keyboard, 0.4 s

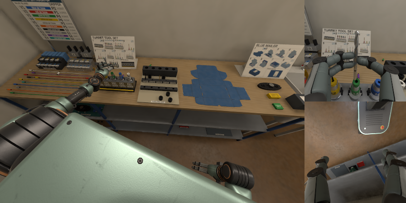R 312 689 -18, 1 100 1, -91 0 42, 126, tips 0 -75 146, 12 74 147, -12 74 147. L -341 496 670, 9 9 99, 100 0 -9, 5, tips 0 12 129, 12 -10 130, -12 -9 130. Base. Head 24 57. Camera 738, 0 84 55, 100 0 0

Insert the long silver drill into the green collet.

R> d2 f1 w1 L> d2 w1 x5 B 1 -1 -0.1
